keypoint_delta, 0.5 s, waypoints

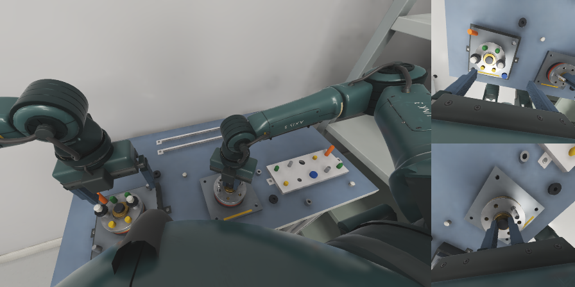R 44 454 251, 0 100 0, 93 0 -38, 22. L -198 338 172, 0 100 0, 95 -1 31, 107. Base. Camera 528, 0 74 67, 100 0 0

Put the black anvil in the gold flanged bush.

R500494500486501505514501494 L500501501500500499501500498 B500500500
